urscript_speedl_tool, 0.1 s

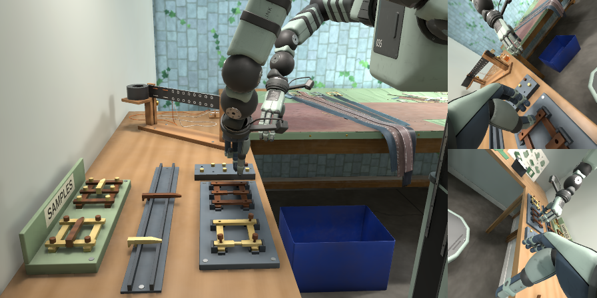R 144 331 1063, 1 100 0, -38 1 -92, 81, tips 13 -10 103, 18 89 104, 3 90 105, -11 90 102. L 37 340 825, 0 100 0, 5 0 -100, 16, tips 13 -25 105, 20 -54 105, 6 -54 106, -8 -34 56. Base. Camera 399, 0 34 94, 100 -1 0

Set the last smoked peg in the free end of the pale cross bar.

speedl(in_tool([0.000, 0.000, 0.000, 0.00, 0.00, 0.00]), a=5) # right
rq_move(0) # right
set_thumb([0.000, 0.000, 0.000]) # right
set_index([0.000, 0.000, 0.000]) # right
set_middle([0.000, 0.000, 0.000]) # right
set_ring([0.000, 0.000, 0.000]) # right
speedl(in_tool([0.048, -0.206, 0.005, -0.03, 0.01, 0.00]), a=5) # left
rq_move(204) # left
set_thumb([0.000, 0.000, 0.000]) # left
set_index([0.000, 0.000, 0.000]) # left
set_middle([0.000, 0.000, 0.000]) # left
set_ring([0.000, 0.000, 0.000]) # left
set_base([0.000, 0.000, 0.00])
